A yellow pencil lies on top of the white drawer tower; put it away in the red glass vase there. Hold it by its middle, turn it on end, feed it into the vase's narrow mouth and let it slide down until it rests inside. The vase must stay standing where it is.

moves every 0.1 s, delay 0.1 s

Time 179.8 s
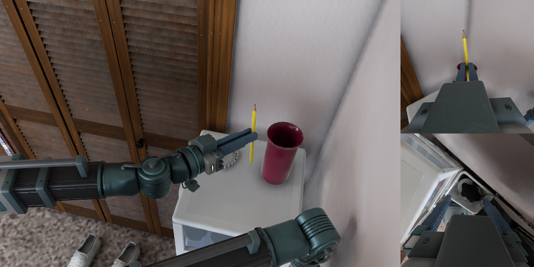C549 R551711321500600499532500405080e527648313 L533647383585498552552490415007e457648350

L529473520513497495500
L528485518506498497500
L525493516502498499500
L517497512
L510498507
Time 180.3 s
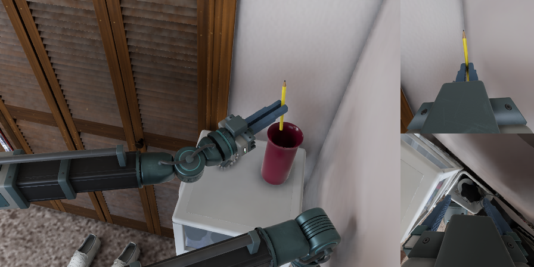C549 R551711321500600499532500405080e527648313 L547638391583484554554500416007e470648356

L503498503
L500498501
hold
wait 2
L501504501498499502500
L503511502496499505500
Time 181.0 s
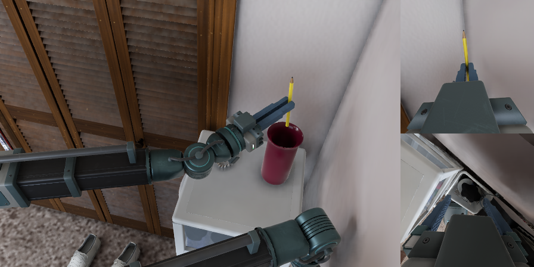C549 R551711321500600499532500405080e527648313 L550639393582484554555500416007e474648357

L506521504494500509500
L507529506492500512500
L507534506491500514500
L506534504490499514500
L503530502491499512500
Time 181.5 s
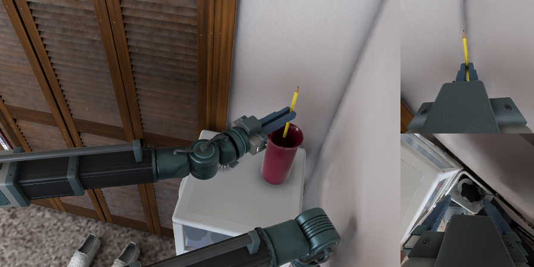C549 R551711321500600499532500405080e527648313 L554653396583506556556500417007e478648359

L500525501493500510500
L499517500495500508500
L498510500497500505500
L499504499
L498500500
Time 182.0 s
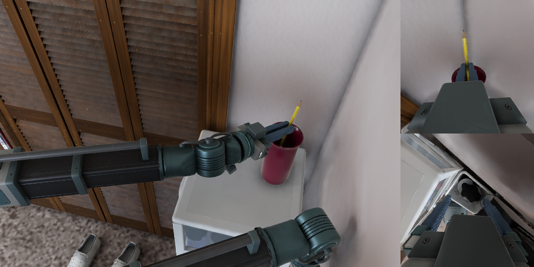C549 R551711321500600499532500405080e527648313 L555663396580523555556500417007e479648359

hold
hold
L499498500
hold
hold
L498497500
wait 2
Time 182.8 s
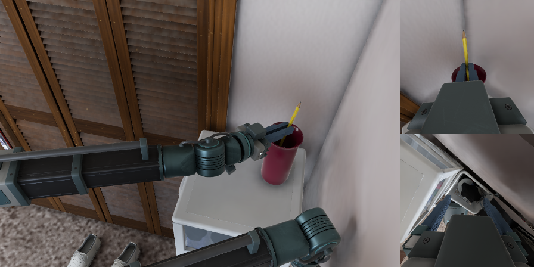C549 R551711321500600499532500405080e527648313 L555663396580523555556500417007e479648359

hold
L499498500500500500511
hold
hold
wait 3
L494496499500500499540
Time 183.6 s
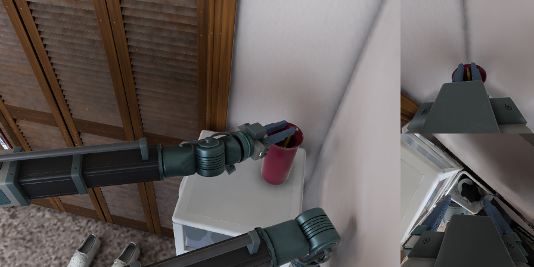C549 R551711321500600499532500405080e527648313 L555663396580523555556500417018e479648359

L487492499501500497540
L475487497503500496540
L462484495504500495534
L454484493504501495500
L450486493503501495500
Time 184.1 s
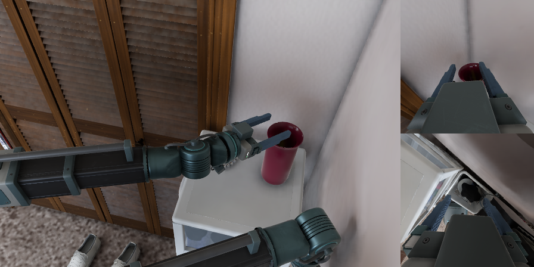C549 R551711321500600499532500405080e527648313 L543659395582516555556500417061e464648357

L455489495502500496500
L465493496
L478496497
L490497498
hold
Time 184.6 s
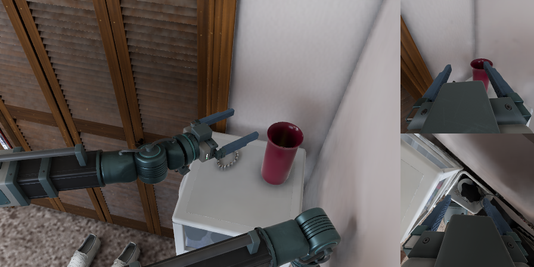C549 R551711321500600499532500405080e527648313 L526655393583511555556500417080e449648355

L499498500
L499498500500500500500
hold
hold
hold
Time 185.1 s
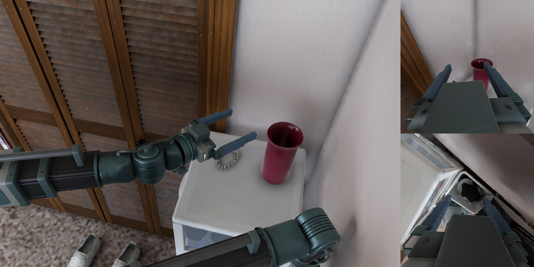C549 R551711321500600499532500405080e527648313 L525655393583511555556500417080e448648355

hold
hold
hold
hold
hold
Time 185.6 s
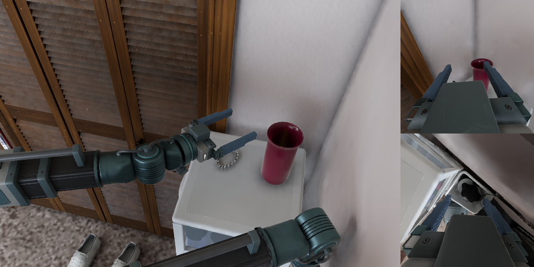C549 R551711321500600499532500405080e527648313 L525655393583511555556500417080e448648355

done
